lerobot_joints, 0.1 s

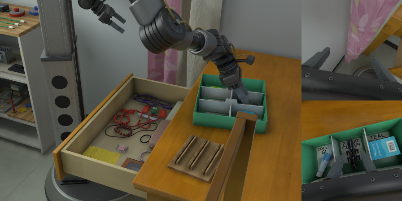R joints 29 31 -64 77 -13 -55 -89, 562 -280 815, 51 -15 -85, -28 -96 0, 46. L joints -58 30 -17 103 23 5 -158, 130 363 839, 77 -4 -64, -6 -100 -2, 110. Torso joints 938. Base. Camera 149 -1378 1526, 6 84 -54, 100 -7 0
{"right_j1.pos": 29.0, "right_j2.pos": 30.6, "right_j3.pos": -63.6, "right_j4.pos": 76.6, "right_j5.pos": -13.2, "right_j6.pos": -55.1, "right_j7.pos": -89.5, "right_grip.pos": 42, "left_j1.pos": -57.7, "left_j2.pos": 29.9, "left_j3.pos": -16.6, "left_j4.pos": 103.4, "left_j5.pos": 23.1, "left_j6.pos": 4.6, "left_j7.pos": -157.8, "left_grip.pos": 100, "t1.pos": 938.0, "forward.pos": 0.0, "left.pos": 0.0, "turn_left.pos": 0.0}

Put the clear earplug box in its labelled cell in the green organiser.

{"right_j1.pos": 25.5, "right_j2.pos": 33.4, "right_j3.pos": -55.0, "right_j4.pos": 88.5, "right_j5.pos": -23.0, "right_j6.pos": -63.8, "right_j7.pos": -86.2, "right_grip.pos": 42, "left_j1.pos": -57.8, "left_j2.pos": 29.9, "left_j3.pos": -16.6, "left_j4.pos": 103.5, "left_j5.pos": 23.1, "left_j6.pos": 4.6, "left_j7.pos": -157.9, "left_grip.pos": 100, "t1.pos": 937.4, "forward.pos": 0.0, "left.pos": 0.0, "turn_left.pos": 0.0}
